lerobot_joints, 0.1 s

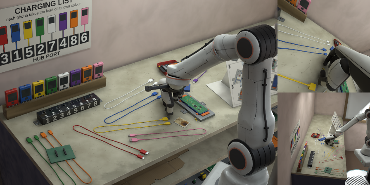R joints 24 7 131 -74 27 76, 488 -272 -1, -10 -10 -99, 63 -77 1, 8, tips 24 45 155, 25 88 156, 9 61 105, -14 57 93, -31 55 84. Torso joints 422. Camera -144 1156 1139, 39 -72 -57, -85 -52 8
{"j1.pos": 24.1, "j2.pos": 7.1, "j3.pos": 131.0, "j4.pos": -74.4, "j5.pos": 27.4, "j6.pos": 76.2, "grip.pos": 6, "thumb_x.pos": 24.2, "thumb_y.pos": 45.1, "thumb_z.pos": 154.7, "index_x.pos": 25.0, "index_y.pos": 88.3, "index_z.pos": 156.1, "middle_x.pos": 8.9, "middle_y.pos": 61.4, "middle_z.pos": 104.8, "ring_x.pos": -14.0, "ring_y.pos": 57.2, "ring_z.pos": 93.2, "little_x.pos": -30.5, "little_y.pos": 55.1, "little_z.pos": 84.0, "t1.pos": 421.6}

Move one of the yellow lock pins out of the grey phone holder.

{"j1.pos": 24.2, "j2.pos": 7.1, "j3.pos": 130.9, "j4.pos": -74.2, "j5.pos": 27.4, "j6.pos": 76.0, "grip.pos": 1, "thumb_x.pos": 25.0, "thumb_y.pos": 50.4, "thumb_z.pos": 152.9, "index_x.pos": 25.9, "index_y.pos": 85.4, "index_z.pos": 155.1, "middle_x.pos": 8.9, "middle_y.pos": 61.4, "middle_z.pos": 99.8, "ring_x.pos": -14.0, "ring_y.pos": 57.1, "ring_z.pos": 89.2, "little_x.pos": -29.5, "little_y.pos": 56.1, "little_z.pos": 80.0, "t1.pos": 421.5}
